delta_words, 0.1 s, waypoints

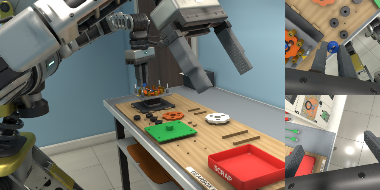R 108 90 403, 40 83 -38, -68 0 -73, 110. L -19 236 1017, 0 100 0, -62 -1 -78, 19. Base. Camera 378, -2 27 96, 100 8 0

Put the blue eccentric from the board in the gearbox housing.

R right 0 tipaway 0 L right 13 away 61 tipaway 0 close 19 B500500500
